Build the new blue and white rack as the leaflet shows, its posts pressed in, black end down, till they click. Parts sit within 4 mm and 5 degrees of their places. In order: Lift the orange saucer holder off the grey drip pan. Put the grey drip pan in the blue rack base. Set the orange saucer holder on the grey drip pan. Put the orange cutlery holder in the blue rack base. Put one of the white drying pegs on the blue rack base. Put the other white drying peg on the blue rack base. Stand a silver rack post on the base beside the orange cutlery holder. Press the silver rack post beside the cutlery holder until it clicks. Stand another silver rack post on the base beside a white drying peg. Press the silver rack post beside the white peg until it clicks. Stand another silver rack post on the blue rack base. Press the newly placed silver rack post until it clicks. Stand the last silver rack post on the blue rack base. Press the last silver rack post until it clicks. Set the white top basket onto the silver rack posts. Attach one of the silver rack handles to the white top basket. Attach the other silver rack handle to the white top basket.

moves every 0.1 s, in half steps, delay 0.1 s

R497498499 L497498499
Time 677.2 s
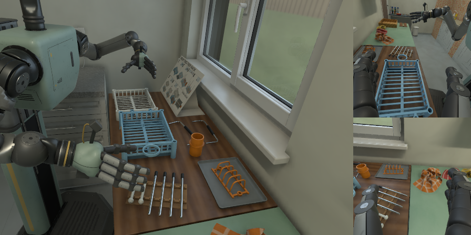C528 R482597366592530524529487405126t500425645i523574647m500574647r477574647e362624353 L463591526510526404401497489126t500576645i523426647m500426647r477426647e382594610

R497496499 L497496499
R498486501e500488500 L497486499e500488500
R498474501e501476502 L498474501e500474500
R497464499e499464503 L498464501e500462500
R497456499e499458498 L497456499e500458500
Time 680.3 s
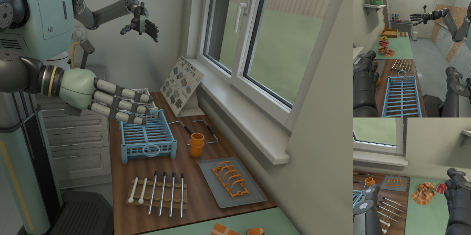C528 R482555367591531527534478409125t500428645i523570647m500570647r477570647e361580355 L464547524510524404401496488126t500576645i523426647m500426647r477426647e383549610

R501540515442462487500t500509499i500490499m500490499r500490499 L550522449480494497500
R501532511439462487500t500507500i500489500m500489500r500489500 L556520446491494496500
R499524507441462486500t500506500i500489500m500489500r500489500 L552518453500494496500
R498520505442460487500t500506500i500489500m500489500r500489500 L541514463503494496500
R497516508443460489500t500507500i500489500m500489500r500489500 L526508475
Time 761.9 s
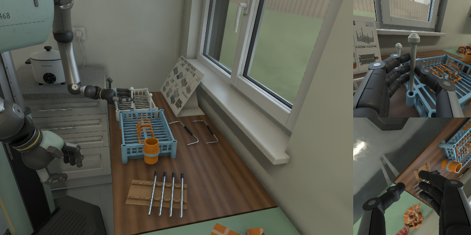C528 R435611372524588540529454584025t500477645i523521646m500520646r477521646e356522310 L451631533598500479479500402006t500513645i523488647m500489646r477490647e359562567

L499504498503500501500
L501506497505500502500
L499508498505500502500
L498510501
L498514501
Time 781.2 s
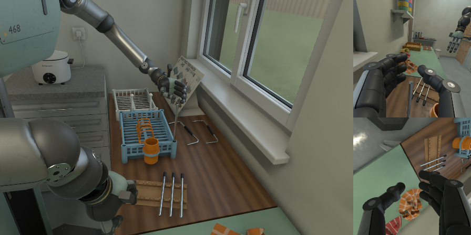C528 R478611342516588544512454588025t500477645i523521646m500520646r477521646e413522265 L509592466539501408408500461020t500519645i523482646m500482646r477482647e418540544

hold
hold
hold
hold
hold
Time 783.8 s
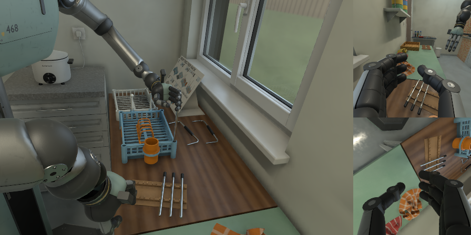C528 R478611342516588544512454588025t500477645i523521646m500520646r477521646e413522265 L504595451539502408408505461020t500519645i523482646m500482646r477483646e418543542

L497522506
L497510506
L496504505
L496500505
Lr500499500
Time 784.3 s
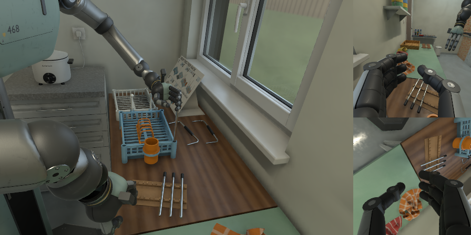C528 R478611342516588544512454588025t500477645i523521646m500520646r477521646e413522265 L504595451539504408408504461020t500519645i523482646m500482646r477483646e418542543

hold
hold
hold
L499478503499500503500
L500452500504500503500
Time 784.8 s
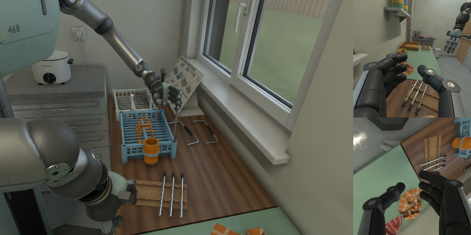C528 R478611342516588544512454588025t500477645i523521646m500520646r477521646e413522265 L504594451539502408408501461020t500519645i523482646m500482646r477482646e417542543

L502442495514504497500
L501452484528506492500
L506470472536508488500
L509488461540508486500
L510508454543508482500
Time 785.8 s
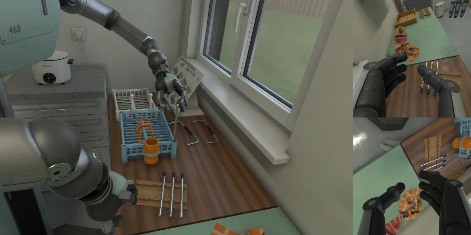C528 R478611342516588544512454588025t500477645i523521646m500520646r477521646e413522265 L507592434535546418410539483020t500519645i523482646m500482646r477482647e428537543

L498562431541498488500
L495566430540496490500e548572432
L491568430539492493500e548572423
L486568430538490496500
L480572431537490501500
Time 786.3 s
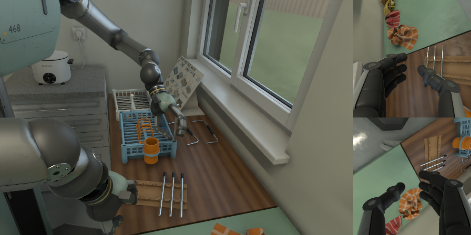C528 R478611342516588544512454588025t500477645i523521646m500520646r477521646e413521265 L507609416543568441415553499020t500519645i523482646m500482646r477482647e439557526

L478572432535488507500
L475570439533486512500
L471566441531484516500
L470564446528484519500
L471564452527486522500
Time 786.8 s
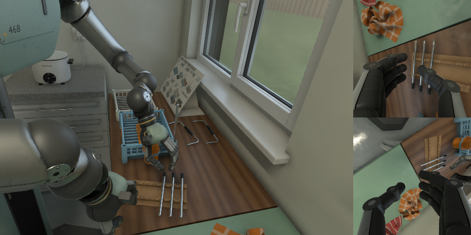C528 R478611342516588544512454588025t500477645i523521646m500520646r477521646e413521265 L501629399542585470411546505020t500519645i523482646m500482646r477482647e448574497

L473566460528486524500
L476568467527488522500
L489566479522494516500e515498420
L502560490515498508500e529484460
L505536502e521488484
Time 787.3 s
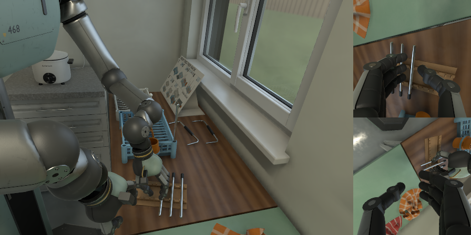C528 R478611342516588544512454588025t500477645i523521646m500520646r477521646e413521265 L495647389527596496404528504020t500519645i523482646m500482646r477482647e447582466

Le509496495
L497498504500500500500
hold
hold
hold
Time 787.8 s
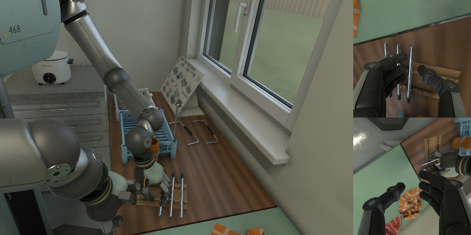C528 R478611342516588544512454588025t500477645i523521646m500520646r477521646e413522265 L496652389526597499404526505020t500519645i523482646m500482646r477482647e450581464

hold
L500498504
hold
hold
L499498503
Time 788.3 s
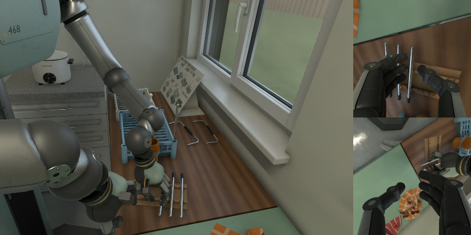C528 R478611342516588544512454588025t500477645i523521646m500520646r477521646e413522265 L496652389526597499404526505020t500519645i523482646m500482646r477482647e450580464

hold
hold
L506518503
L512538505497500499500
L513544504
L511538503
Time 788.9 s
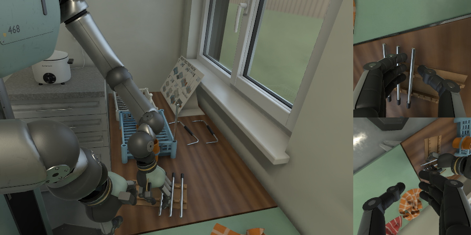C528 R478611342516588544512454588025t500477645i523521646m500520646r477521646e413522265 L498657390526596499404526505020t500519645i523482646m500482646r477482647e452579465

L507528501
L503520501
hold
L501500502
hold
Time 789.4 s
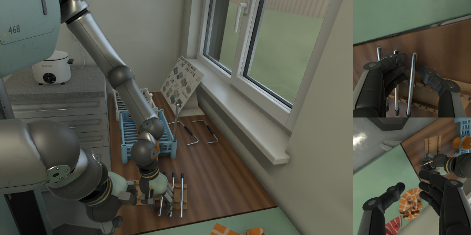C528 R478611342516588544512454588025t500477645i523521646m500520646r477521646e413522265 L500663389526596498404526505020t500519645i523482646m500482646r477482647e454578465

Lt500499500i500501500m500501500r500502500
Lt500496500i500504500m500505500r500505500
hold
Lt500496500i500504500m500505500r500505500
Lt500496500i500504500m500505500r500505500
Lt500496500i500504500m500505500r500505500
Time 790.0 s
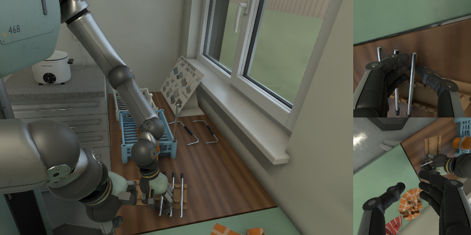C528 R478611342516588544512454588025t500477645i523521646m500520646r477521646e413522265 L500663389526596498404526505012t500516645i523486646m500486647r477486647e454578465

Lt500496500i500504500m500505500r500505500
Lt500501500i500504500m500501500r500505500
Li500505500r500500499
Lt500497499i500501500m500503499r500502499
Lt500490497i500502499m500506498r500504498
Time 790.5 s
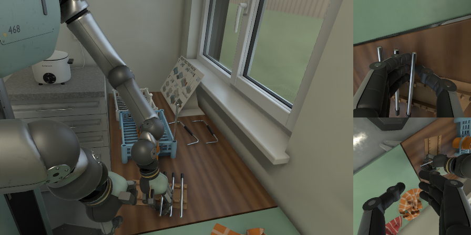C528 R478611342516588544512454588025t500477645i523521646m500520646r477521646e413522265 L500663389526596498404526505008t500515645i523490647m500490647r477490647e454578465

Lt500484494i500504498m500508497r500508497
Lt500484493i500506497m500508497r500509497
Li500507497m500509497
hold
Lt500486494m500509496
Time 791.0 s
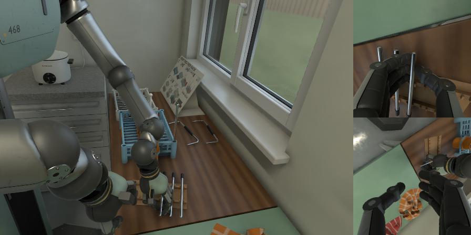C528 R478611342516588544512454588025t500477645i523521646m500520646r477521646e413522265 L500663389526596498404526505005t500513645i523490647m500490647r477491647e454578465

hold
L496494502
L496472502
L497446504e497500504
L498424505495498498500
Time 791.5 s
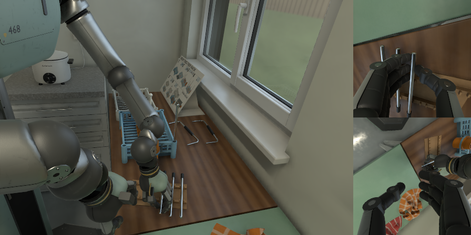C528 R478611342516588544512454588025t500477645i523521646m500520646r477521646e413522265 L500659389526596498404526505004t500513645i523490646m500491647r477491647e453578465

L497412511489498497500
L497406529481498494500
L496404549476498492500e465514563
L497408567471498492500
L497416581469500492500
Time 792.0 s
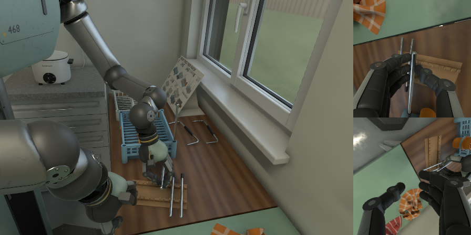C528 R478611342516588544512453588025t500477645i523521646m500520646r477521646e413521265 L500635396531593483405532499004t500513645i523490646m500491647r477491647e446581475

L495428590468500494500
L493434599468500494500
L491440599469500493500
L492444601469498493500
L493450603470496495500
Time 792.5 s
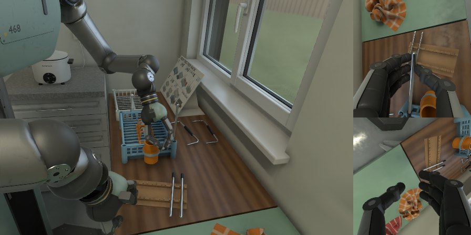C528 R478611342516588544512454588025t500477645i523521646m500520646r477521646e413521265 L498617421537583457407535488004t500513645i523490646m500491647r477491647e432577507

L492454606470496495500
L491456608470494495500
L491458608470492495500
L491460608472490494500
L489462609472490494500
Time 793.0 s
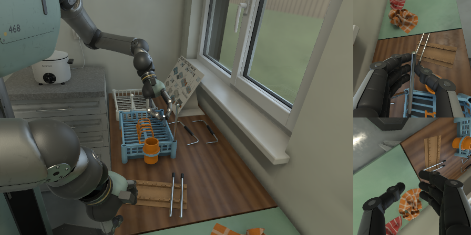C528 R478611342516588544512454588025t500477645i523521646m500520646r477521646e413521265 L497604448542567439409533474004t500513645i523490646m500491647r477491647e408557535

L488464608473488496500
L489468609475486495500
L488470612475484495500
L487470610475484495500
L487472610475482495500
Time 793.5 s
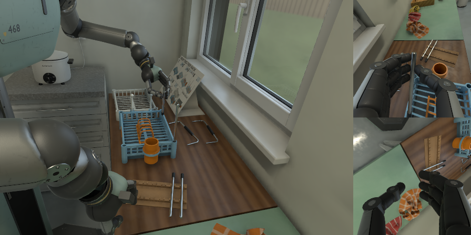C528 R478611342516588544512454588025t500477645i523521646m500520646r477521646e413521265 L494595477552549430415528456004t500513645i523490646m500491647r477491647e384547539

L488474608475482495500
L487478610474480493500
L487480610476480492500
L486486608476478492500e481504490
L486490608474478493500
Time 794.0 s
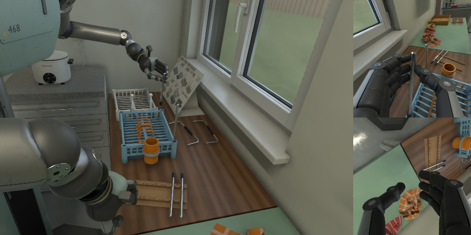C528 R478611342516588544512454588025t500477645i523521646m500520646r477521646e413522265 L492588507567529432426520436004t500513645i523490646m500491647r477491647e373548534

L486500608474476493500
L490508607473474491500
L491526590472474490500
L493540573474478489500
L494554546480484492500
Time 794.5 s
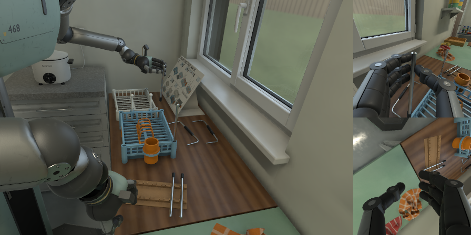C528 R478611342516588544512454588025t500477645i523521646m500520646r477521646e413522265 L490591535582507444443505418004t500513645i523490646m500491647r477491647e372553530

L497558520486490494500
L497538504
hold
hold
hold
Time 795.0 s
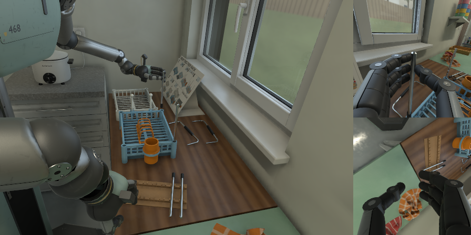C528 R478611342516588544512454588025t500477645i523521646m500520646r477521646e413522265 L490601540586499449449500414004t500513645i523490646m500491647r477491647e378558528

L497498499
hold
L501502497
L503508492501500502500
L503512492503500501500
L502510495
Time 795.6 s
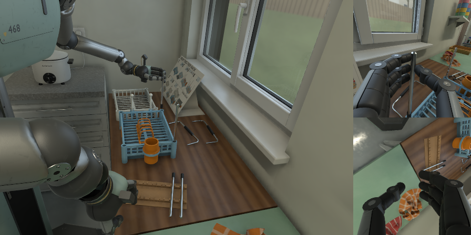C528 R478611342516588544512454588025t500477645i523521646m500520646r477521646e413522265 L491602539586500449449500414004t500513645i523490646m500491647r477491647e378559528

L499510498
L497512499
L497518499
L497526499
L497524499
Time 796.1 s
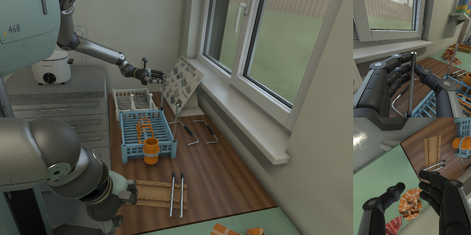C528 R478611342516588544512454588025t500477645i523521646m500520646r477521646e413522265 L491606538586501448448501414004t500513645i523490646m500491647r477491647e380559528

L499516498
L497508499
hold
hold
hold
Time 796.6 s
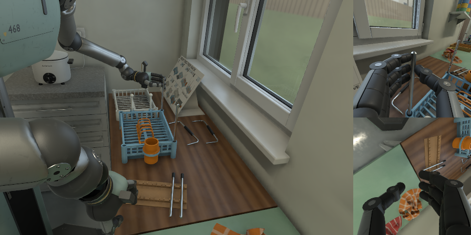C528 R478611342516588544512454588025t500477645i523521646m500520646r477521646e413522265 L491610539586500448448501414004t500513645i523490646m500491647r477491647e383560529

hold
Lt500493497i500504498m500505498r500504498
L497500499t500499500i500501500m500501500r500501500
Lt500501500i500499500m500499500r500499500
Lr500499500
Lt500501500i500499500m500499500r500499500
Li500498500m500499500r500499500
Lt500505500i500495500m500495500r500495500
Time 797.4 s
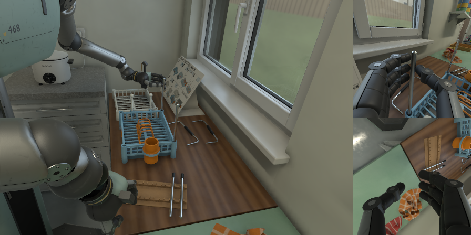C528 R478611342516588544512454588025t500477645i523521646m500520646r477521646e413522265 L491610538586501449449501414008t500515645i523489647m500489647r477489647e382560529

Lt500507500i500494500m500493500r500493500
Lt500505500
Lt500502500
hold
Li500499500
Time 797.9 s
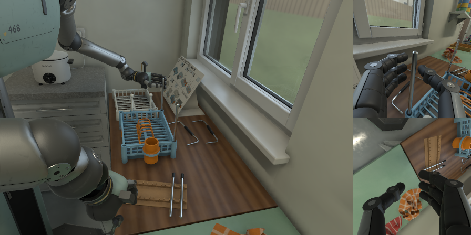C528 R478611342516588544512454588025t500477645i523521646m500520646r477521646e413522265 L491610539586501449449501414020t500520645i523483647m500483647r477483647e382560529

L499478498
L499444498498500501500
L498422496
L498414496
L498432496
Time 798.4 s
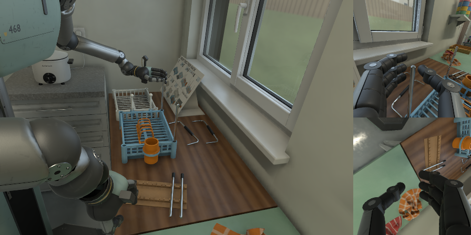C528 R478611342516588544512454588025t500477645i523521646m500520646r477521646e413522265 L491600538586501449449500414020t500520645i523482647m500482647r477482647e377559528

L497466499e487492500
Le495494503
hold
hold
hold
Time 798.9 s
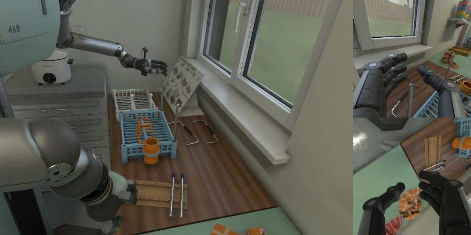C528 R478611342516588544512454588025t500477645i523521646m500520646r477521646e413522265 L491592538586501449449500414020t500520645i523482647m500482647r477482647e373558527

L498498496
L497498495
L497498495498500501500
hold
hold
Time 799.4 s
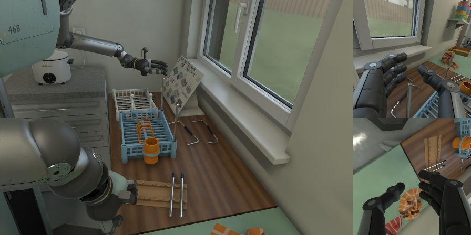C528 R478611342516588544512454588025t500477645i523521646m500520646r477521646e413522265 L491592538586501449449499414020t500520645i523482647m500482647r477482647e373558527

hold
L505498470
L514500441502500499500
L517500428
L514500432501502497500
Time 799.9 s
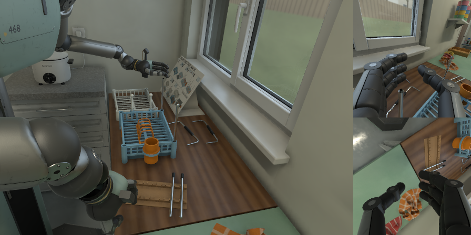C528 R478611342516588544512454588025t500477645i523521646m500520646r477521646e413522265 L493592530586501449449500414021t500520645i523482647m500482647r477482647e372561524

L508506460
L502512487500500500500
L498512501
L496510502
Lr500500499
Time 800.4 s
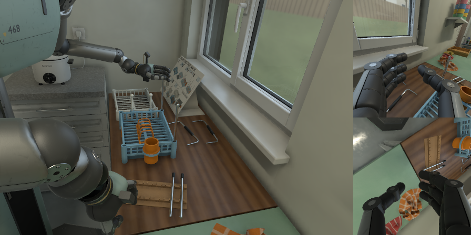C528 R478611342516588544512454588025t500477645i523521646m500520646r477521646e413522265 L495594522586500448448501414021t500520645i523482647m500482647r477482647e371564520

hold
hold
hold
L496516502
L496524502
